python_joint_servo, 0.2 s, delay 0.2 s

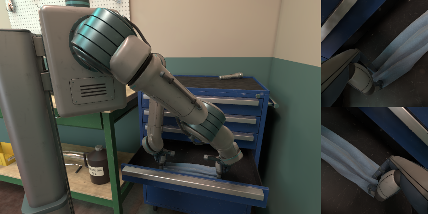R joints 49 13 87 37 -58 -24 -48, 569 -42 15, -4 5 -100, 65 76 1, 3, tips 15 32 121, 16 64 122, 7 36 86, -9 31 78, -18 32 70. L joints 78 -7 15 91 33 69 -19, 370 141 16, 0 1 -100, -69 -72 -1, 12, tips 16 -24 123, 16 -65 123, 6 -36 87, -9 -31 78, -18 -32 70. Torso joints 832. Camera -15 -597 606, 43 85 -30, 89 -46 -2
right.servo_j([0.849, 0.234, 1.524, 0.638, -1.009, -0.425, -0.844])
right.gripper.move(0.003)
right.move_thumb(0.015, 0.032, 0.121)
right.move_index(0.016, 0.064, 0.122)
right.move_middle(0.007, 0.036, 0.086)
right.move_ring(-0.009, 0.031, 0.078)
right.move_little(-0.018, 0.032, 0.070)
left.servo_j([1.368, -0.125, 0.269, 1.597, 0.584, 1.201, -0.338])
left.gripper.move(0.012)
left.move_thumb(0.016, -0.024, 0.123)
left.move_index(0.016, -0.065, 0.123)
left.move_middle(0.006, -0.036, 0.087)
left.move_ring(-0.009, -0.031, 0.078)
left.move_little(-0.018, -0.032, 0.070)
torso.move(0.832)

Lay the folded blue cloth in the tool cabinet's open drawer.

right.servo_j([0.842, 0.232, 1.532, 0.633, -1.004, -0.425, -0.859])
right.gripper.move(0.000)
right.move_thumb(0.018, 0.056, 0.112)
right.move_index(0.019, 0.042, 0.116)
right.move_middle(0.007, 0.033, 0.080)
right.move_ring(-0.009, 0.030, 0.071)
right.move_little(-0.016, 0.031, 0.062)
left.servo_j([1.364, -0.125, 0.268, 1.590, 0.585, 1.199, -0.340])
left.gripper.move(0.000)
left.move_thumb(0.017, -0.044, 0.117)
left.move_index(0.018, -0.048, 0.118)
left.move_middle(0.006, -0.034, 0.083)
left.move_ring(-0.008, -0.030, 0.074)
left.move_little(-0.017, -0.031, 0.066)
